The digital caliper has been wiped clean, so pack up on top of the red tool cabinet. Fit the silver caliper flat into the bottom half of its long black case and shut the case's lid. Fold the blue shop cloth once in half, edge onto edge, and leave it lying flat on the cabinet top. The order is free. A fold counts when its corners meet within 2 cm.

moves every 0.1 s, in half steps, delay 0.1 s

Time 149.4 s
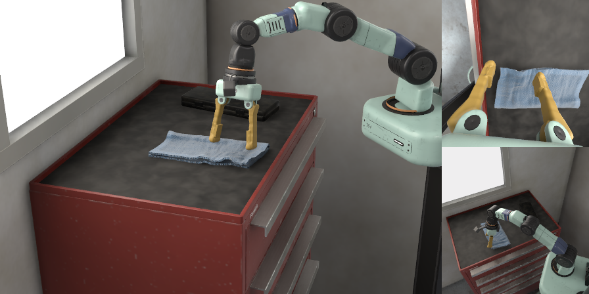C524 R501661608488597478416503555073e557602636

R544502486507550489500
R544502486507550489500
R542502487507550489500
R542502487507550489500
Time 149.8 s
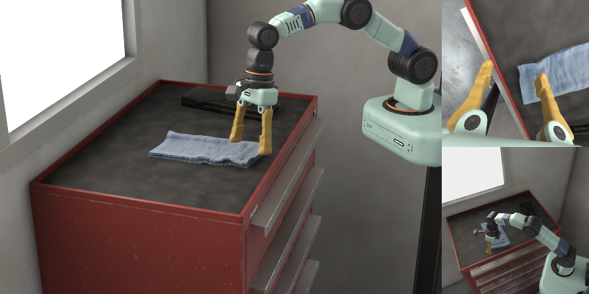C524 R511662605489599487443504582081e563596633

R544502486506552487500
R544502486504552488500
R544502486505550490500
R542502487507548489500
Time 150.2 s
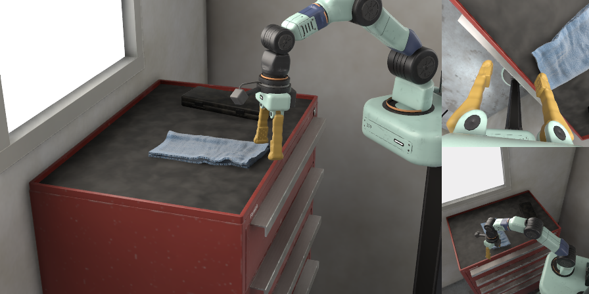C524 R521662601494600495482503598081e568593629

R534502488505540490500
R524502491504530492500
R514500497502516495500
R504500500
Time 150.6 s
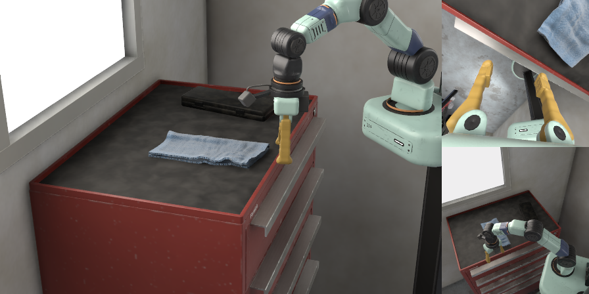C524 R528663599499600500509500600081e569593627

hold
R500500500
hold
hold
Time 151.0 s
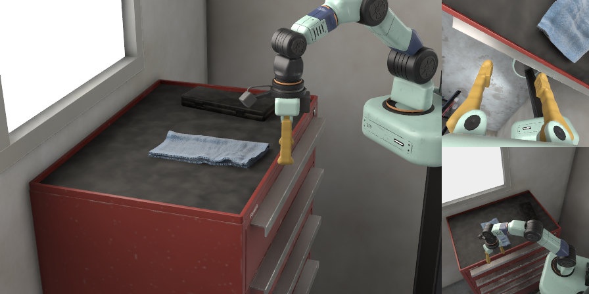C524 R528663599500600500510500600081e569593627

hold
hold
hold
hold
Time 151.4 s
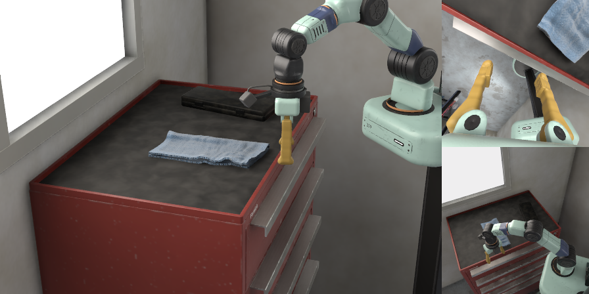C524 R528663599500600500510500600081e569593627

done
